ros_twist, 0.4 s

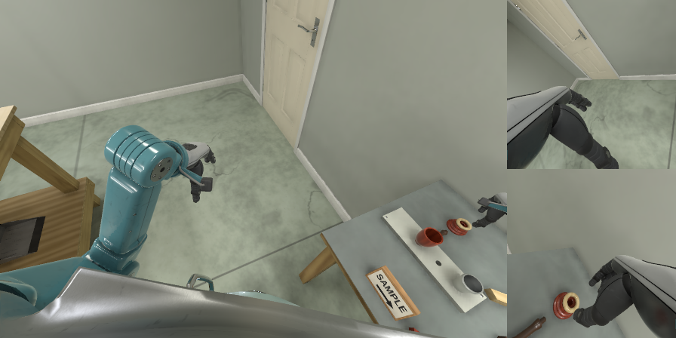R 471 -637 100, 0 -6 -100, 81 -59 3, 32, tips 15 13 124, 15 78 125, 6 43 74. L 368 180 268, 0 0 -100, -100 0 0, 96, tips 15 12 123, 21 -106 124, 4 -106 125. Base. Camera 107 12 675, 60 10 -80, 16 -99 0

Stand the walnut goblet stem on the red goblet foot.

right_twist: {linear: {x: -0.028, y: 0.050, z: -0.016}, angular: {x: -0.10, y: 0.03, z: 0.71}}
right_gripper: {position: 0.020}
right_thumb: {thumb_x: 0.000, thumb_y: 0.010, thumb_z: 0.000}
right_index: {index_x: 0.000, index_y: -0.011, index_z: 0.000}
right_middle: {middle_x: 0.000, middle_y: 0.000, middle_z: 0.000}
left_twist: {linear: {x: 0.000, y: 0.000, z: 0.000}, angular: {x: 0.00, y: 0.00, z: 0.00}}
left_gripper: {position: 0.096}
left_thumb: {thumb_x: 0.000, thumb_y: 0.000, thumb_z: 0.000}
left_index: {index_x: 0.000, index_y: 0.000, index_z: 0.000}
left_middle: {middle_x: 0.000, middle_y: 0.000, middle_z: 0.000}
cmd_vel: {linear: {x: 0.000, y: 0.000}, angular: {z: 0.000}}
